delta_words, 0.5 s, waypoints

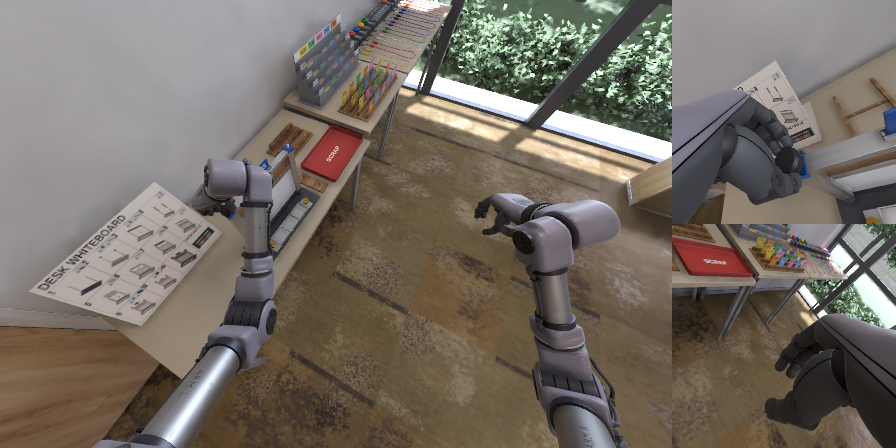R 399 538 278, 0 100 0, 0 0 100, 33, tips 15 23 124, 23 70 125, 5 71 125, -11 40 66, -27 37 59. L -327 567 342, 1 100 0, 96 0 -28, 29, tips 14 -25 124, 22 -69 125, 5 -69 125, -11 -40 66, -27 -37 59. Base. Head 0 63. Camera 885, 0 89 45, 100 0 0

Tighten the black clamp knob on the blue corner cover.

R near 1 tipaway 0 open 1t500499500i500500500m500500500r500500500l500501500 L left 1 near 1 cw 45 close 17t503482495i499508498m500507498r500500495l500500495 B500500500
